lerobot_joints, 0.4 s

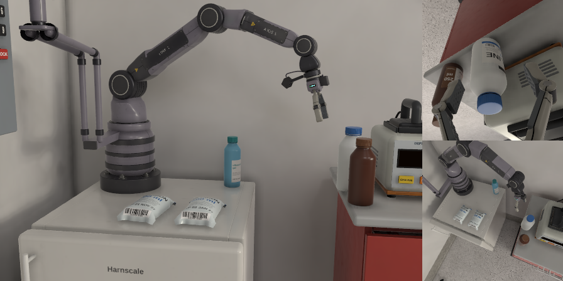R joints 13 52 61 -1 51 4, 608 -149 266, 26 -8 -96, 29 96 0, 68. Camera 484 -1396 406, -15 97 -17, 99 15 0
{"j1.pos": 13.4, "j2.pos": 51.8, "j3.pos": 61.3, "j4.pos": -1.3, "j5.pos": 51.1, "j6.pos": 4.3, "grip.pos": 74}

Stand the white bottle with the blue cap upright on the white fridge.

{"j1.pos": 15.7, "j2.pos": 54.1, "j3.pos": 54.1, "j4.pos": -0.5, "j5.pos": 44.4, "j6.pos": 0.8, "grip.pos": 74}
